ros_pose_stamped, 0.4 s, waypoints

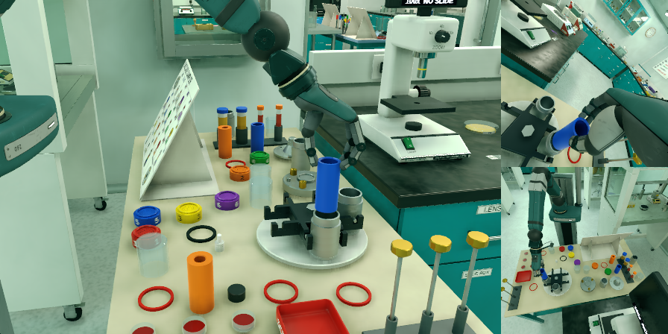R 690 -24 200, 1 -1 -100, 100 -5 1, 33, tips 15 21 124, 21 69 125, 4 69 125. Base. Camera 554 -738 485, 0 92 -39, 100 0 0
pose: {position: {x: 0.6903, y: -0.0242, z: 0.2002}, orientation: {x: 0.726, y: 0.688, z: 0.000, w: 0.005}}
gripper: {position: 0.0328}
thumb: {thumb_x: 0.0155, thumb_y: 0.0214, thumb_z: 0.1243}
index: {index_x: 0.0213, index_y: 0.0691, index_z: 0.1254}
middle: {middle_x: 0.0036, middle_y: 0.0694, middle_z: 0.1251}
base: {forward: 0.0000, left: 0.0000, turn_left: 0.000}

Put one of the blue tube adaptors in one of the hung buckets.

pose: {position: {x: 0.6905, y: -0.0237, z: 0.1861}, orientation: {x: 0.727, y: 0.686, z: 0.003, w: 0.005}}
gripper: {position: 0.0182}
thumb: {thumb_x: 0.0164, thumb_y: 0.0333, thumb_z: 0.1222}
index: {index_x: 0.0207, index_y: 0.0614, index_z: 0.1236}
middle: {middle_x: 0.0039, middle_y: 0.0658, middle_z: 0.1241}
base: {forward: 0.0001, left: 0.0000, turn_left: 0.000}
